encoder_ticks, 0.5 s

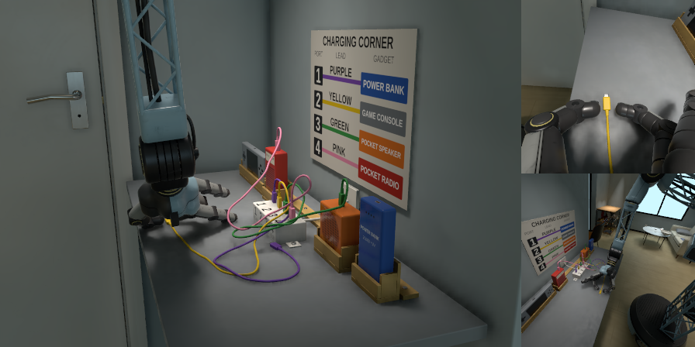R joints -25 68 12 107 -83 -37 88, 457 526 11, -23 71 -67, 92 39 9, 23, tips 0 -24 158, 30 125 157, 0 22 160, -30 126 155. Torso joints 633. Camera 773 -483 393, -11 96 -27, 99 11 -2
1758,2820,2179,3267,1107,1629,3054,23,0,-24,158,30,125,157,0,22,160,-30,126,155,633

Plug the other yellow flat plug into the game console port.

1759,2829,2178,3258,1099,1629,3065,13,0,-20,158,30,125,157,0,17,160,-30,124,158,633
